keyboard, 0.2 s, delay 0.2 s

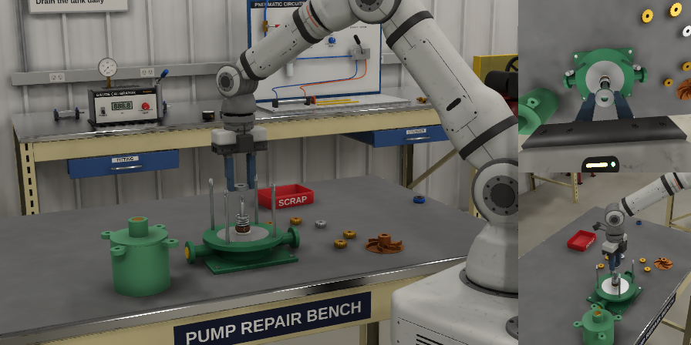R -48 381 1517, 0 100 0, 93 0 37, 35. Camera 544, -1 23 97, 100 2 0

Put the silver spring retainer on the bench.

> d42 f7 w28 x10
